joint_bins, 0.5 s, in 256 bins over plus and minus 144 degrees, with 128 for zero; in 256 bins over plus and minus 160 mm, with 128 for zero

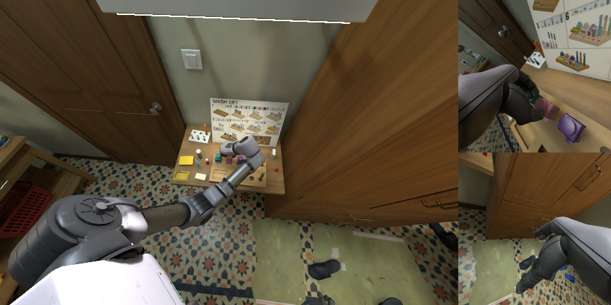R joints -41 21 129 5 -50 17, 270 -330 83, 0 0 -100, 100 0 0, 96, tips 15 -12 123, 26 105 124, 5 106 125, -16 106 122, -40 102 103. L joints 22 -5 74 -41 -102 95, 501 340 122, -1 0 -100, 18 -98 0, 32, tips 15 -24 124, 23 -71 125, 5 -71 125, -11 -40 66, -27 -38 59. Torso joints 539. Base. Head 45 60. Camera 207 47 856, 35 36 -87, 71 -70 0

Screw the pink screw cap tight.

128 128 128 128 128 128 255 128 128 128 128 128 128 128 128 128 128 128 128 128 128 128 128 128 126 128 130 130 95 128 128 128 128 128 128 128 128 128 128 128 128 128 128 128 128 128 128 128 128 128
